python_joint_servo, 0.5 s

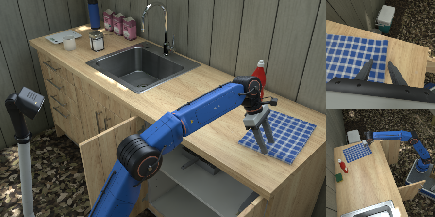R joints -37 27 55 -22 84 72, 1009 350 947, 40 -17 -90, -57 -82 -9, 57. Camera 633 -709 1824, -4 83 -55, 100 4 -1
arm.servo_j([-0.640, 0.479, 0.960, -0.390, 1.471, 1.259])
arm.gripper.move(0.057)

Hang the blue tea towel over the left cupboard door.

arm.servo_j([-0.641, 0.462, 1.013, -0.387, 1.438, 1.285])
